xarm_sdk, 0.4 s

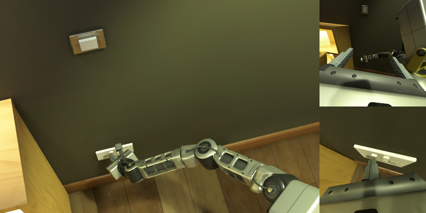R 514 -601 381, 32 -61 -73, -89 -47 0, 0. L 261 115 987, 15 -99 -7, -98 -14 -14, 110. Camera 495 103 2350, -10 -40 -91, -97 25 -1
right.set_servo_cartesian([514.4, -600.6, 381.2, 179.9, -43.2, -62.2])
right.set_gripper_position(0)
left.set_servo_cartesian([261.2, 115.2, 986.6, -117.1, -81.1, -144.7])
left.set_gripper_position(850)

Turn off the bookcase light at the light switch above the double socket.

right.set_servo_cartesian([512.8, -564.1, 422.0, 180.6, -46.2, -62.0])
right.set_gripper_position(3)
left.set_servo_cartesian([261.0, 115.4, 986.7, -116.9, -81.1, -144.8])
